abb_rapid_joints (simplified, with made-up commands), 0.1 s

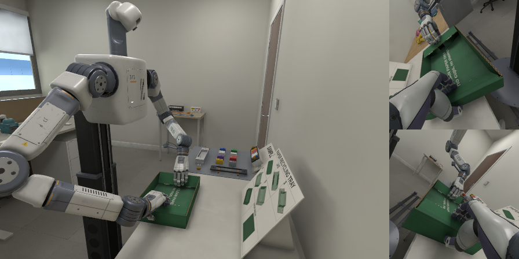R joints -12 54 -37 103 118 -40 -105, 272 -158 56, 6 44 -90, 10 89 44, 48, tips 15 15 124, 21 78 125, 4 79 125, -12 79 122, -27 81 109. L joints -1 47 -48 114 51 -50 -42, 276 138 29, 0 7 -100, -12 99 7, 42, tips 15 -20 124, 21 -75 125, 4 -78 125, -13 -76 122, -28 -76 110. Torso joints 863. Base. Camera 558 -808 588, -20 94 -26, 98 21 3
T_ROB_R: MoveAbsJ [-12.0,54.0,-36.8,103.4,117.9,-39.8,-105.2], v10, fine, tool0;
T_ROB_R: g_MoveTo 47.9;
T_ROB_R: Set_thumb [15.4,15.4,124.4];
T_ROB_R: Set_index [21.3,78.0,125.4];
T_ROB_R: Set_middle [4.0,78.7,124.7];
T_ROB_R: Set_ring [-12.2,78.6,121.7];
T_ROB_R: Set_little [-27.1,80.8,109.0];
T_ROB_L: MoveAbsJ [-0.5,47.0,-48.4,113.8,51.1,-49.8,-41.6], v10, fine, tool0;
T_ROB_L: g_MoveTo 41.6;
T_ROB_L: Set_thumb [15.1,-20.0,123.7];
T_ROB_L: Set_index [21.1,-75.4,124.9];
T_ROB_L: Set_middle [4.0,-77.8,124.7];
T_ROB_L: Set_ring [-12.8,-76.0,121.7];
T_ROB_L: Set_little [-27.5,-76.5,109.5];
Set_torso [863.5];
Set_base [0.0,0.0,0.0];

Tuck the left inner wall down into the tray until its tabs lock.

T_ROB_R: MoveAbsJ [-11.0,53.8,-38.0,102.7,116.4,-39.5,-103.7], v50, fine, tool0;
T_ROB_R: g_MoveTo 46.7;
T_ROB_R: Set_thumb [15.4,15.5,124.4];
T_ROB_R: Set_index [21.5,77.4,125.6];
T_ROB_R: Set_middle [4.1,76.0,126.5];
T_ROB_R: Set_ring [-12.3,78.4,121.7];
T_ROB_R: Set_little [-27.9,80.4,109.0];
T_ROB_L: MoveAbsJ [1.5,43.3,-50.0,114.1,42.2,-58.7,-34.8], v150, fine, tool0;
T_ROB_L: g_MoveTo 25.0;
T_ROB_L: Set_thumb [15.1,-23.9,123.3];
T_ROB_L: Set_index [21.1,-72.6,124.8];
T_ROB_L: Set_middle [4.0,-75.3,124.8];
T_ROB_L: Set_ring [-12.7,-74.5,121.7];
T_ROB_L: Set_little [-27.5,-73.7,109.5];
Set_torso [862.7];
Set_base [0.0,-0.1,0.0];
